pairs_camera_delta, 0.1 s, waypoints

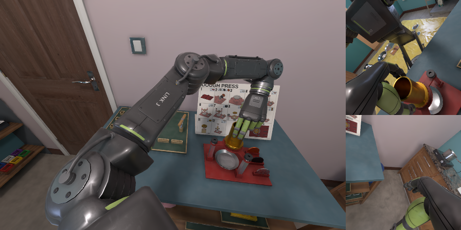R 497 291 150, 0 79 62, 78 -39 50, 96, tips 15 -12 123, 21 106 124, 4 106 125, -13 107 122, -28 104 102. L 254 52 502, 0 78 62, 51 -53 67, 64, tips 15 -7 125, 24 -87 125, 6 -86 126, -10 -41 60, -22 -40 54. Base. Head 51 38. Camera 573, 0 -79 -62

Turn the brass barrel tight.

R: position x=-1 y=+0 z=+0 rotation rx=+0.0 ry=+0.1 rz=-0.1 | L: position x=-1 y=+0 z=+0 rotation rx=+0.1 ry=-32.0 rz=-25.8 grip=-2 thumb thumb_x=+0 thumb_y=+0 thumb_z=+0 index index_x=+0 index_y=+1 index_z=+0 middle middle_x=+0 middle_y=+1 middle_z=+0 ring ring_x=+0 ring_y=+2 ring_z=+5 little little_x=+1 little_y=+1 little_z=+5 | base forward=+0 left=+0 turn_left=+0.0 | head pan=-0.4 tilt=+0.0
